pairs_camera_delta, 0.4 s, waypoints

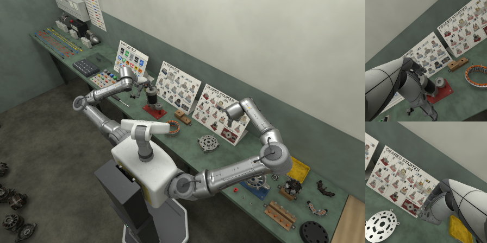R 296 2 1257, -10 60 79, 63 -58 52, 8, tips 16 34 134, 17 67 135, 7 49 68, -11 46 60. L -259 -202 1425, -2 65 76, -66 56 -49, 104, tips 9 10 133, 25 -112 135, 6 -113 135, -11 -113 131. Base. Camera 1254, 2 -65 -76

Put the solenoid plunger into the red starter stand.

R: position x=-2 y=-2 z=+0 rotation rx=-0.1 ry=+0.1 rz=-0.1 grip=-8 thumb thumb_x=+0 thumb_y=+15 thumb_z=-4 index index_x=+2 index_y=-14 index_z=-5 middle middle_x=+0 middle_y=+0 middle_z=+0 ring ring_x=+0 ring_y=-1 ring_z=+1 | L: position x=-2 y=+0 z=+1 rotation rx=+0.0 ry=+0.1 rz=+0.0 | base forward=-6 left=+50 turn_left=-0.1
